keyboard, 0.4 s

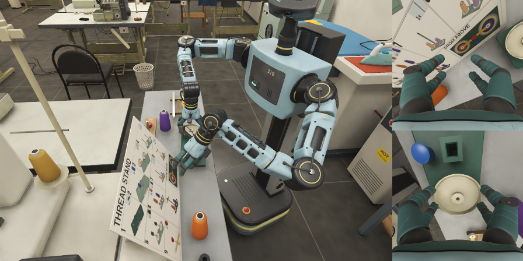R -19 705 822, 0 100 0, -100 0 5, 77, tips 18 -46 131, 19 48 131, -19 47 131, -19 -47 131. L -40 624 522, -46 88 -11, 51 37 78, 46, tips 19 31 131, 19 -31 131, -19 -31 131, -19 31 131. Base. Camera 754, 0 66 76, 100 -1 0

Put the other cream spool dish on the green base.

R> d1 f8 x15
